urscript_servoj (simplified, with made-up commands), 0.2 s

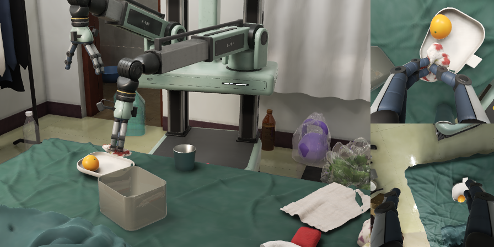R joints 24 112 55 0 -111 -99, 454 -352 288, 0 0 -100, 26 97 0, 126, tips 0 -75 146, 12 74 147, -12 74 147. L joints -25 88 232 3 -75 41, 688 -137 100, 19 -14 -97, -95 -30 -14, 0, tips 0 4 142, 12 -13 146, -12 -14 144. Torso joints 272. Camera 1955 406 647, -92 -23 -33, -25 97 0
right: servoj([0.4216, 1.9464, 0.055, -0.0004, -1.9428, -1.7318])
right: rq_move(0)
right: set_thumb([0.000, -0.075, 0.146])
right: set_index([0.012, 0.074, 0.147])
right: set_middle([-0.012, 0.074, 0.147])
left: servoj([-0.4307, 1.5386, 0.232, 0.0528, -1.3067, 0.7122])
left: rq_move(255)
left: set_thumb([0.000, 0.004, 0.142])
left: set_index([0.012, -0.013, 0.146])
left: set_middle([-0.012, -0.014, 0.144])
set_torso([0.272])

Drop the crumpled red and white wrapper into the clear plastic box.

left: servoj([-0.3839, 1.5859, 0.229, 0.0224, -1.2270, 0.6697])
left: set_thumb([0.000, -0.016, 0.129])
left: set_index([0.012, 0.011, 0.135])
left: set_middle([-0.012, 0.001, 0.138])
